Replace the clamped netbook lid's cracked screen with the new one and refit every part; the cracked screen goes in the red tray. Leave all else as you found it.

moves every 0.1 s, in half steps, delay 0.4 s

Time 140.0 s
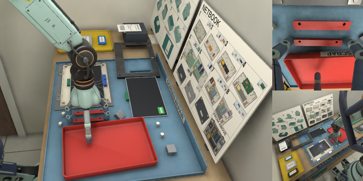C540 R471660393503599486594493467127t500430648i560538648m436537647e415532389

R500498500
R500490500
R500480500
R500470500
R500466500
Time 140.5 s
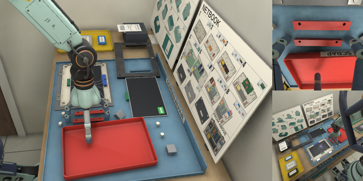C540 R471660393503599486594493467134t500425647i564538647m435537647e415532389

R500478500
R500492500
hold
hold
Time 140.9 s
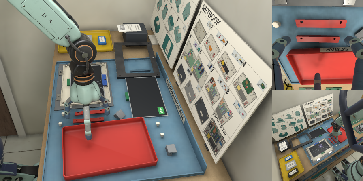C540 R471655393503599486594493467134t500425647i564538647m435537647e412531389

R498492505501488502500t500512500i490494500m510494500
R493486514501472502500
R489490528503448501500i490494500m510494500
R483498539504428503500t500505500i490494500m510494500
R481500544504420503500t500504500i490494500m510494500
